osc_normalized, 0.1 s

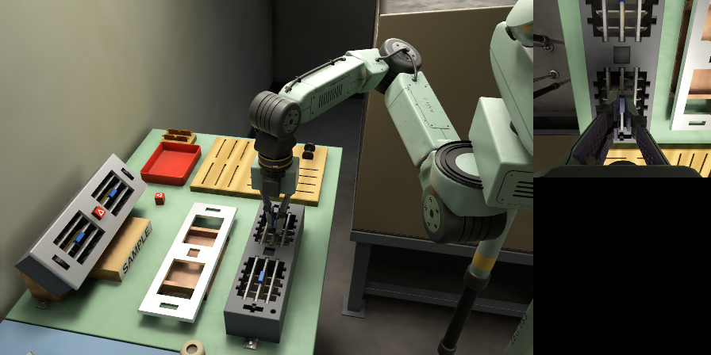R 564 -13 69, 0 0 -100, 100 0 0, 7. Base. Camera 428 666 706, 18 -78 -61, -98 -21 -2

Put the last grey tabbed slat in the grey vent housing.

[0.000, 0.000, -0.005, 0.002, 0.003, 0.000, 1.00, 0.000, 0.000, 0.000]
